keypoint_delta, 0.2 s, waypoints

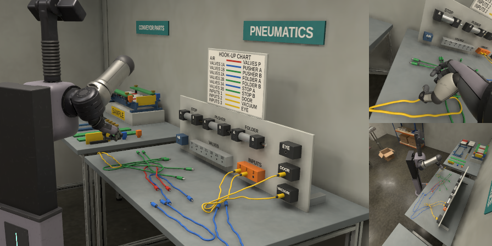R -334 542 1952, 1 88 48, 100 0 -1, 16, tips 14 20 90, 14 60 92, 5 36 62, -8 34 55. Base. Camera 1488, 0 23 97, 100 -1 0

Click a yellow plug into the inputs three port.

R453510533479498497488498507t500500500i500500500m500500500r500500499 B500500500
